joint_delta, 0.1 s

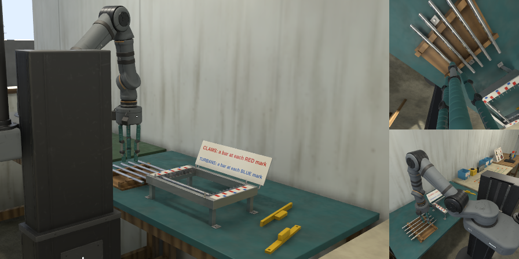R joints 54 23 44 127 -7 10 -76, 214 -414 109, -1 0 -100, 0 -100 0, 37. Torso joints 871. Base. Camera -1214 573 580, 72 -67 -20, -68 -73 2

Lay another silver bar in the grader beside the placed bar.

R472486550462524483526500 B500500500
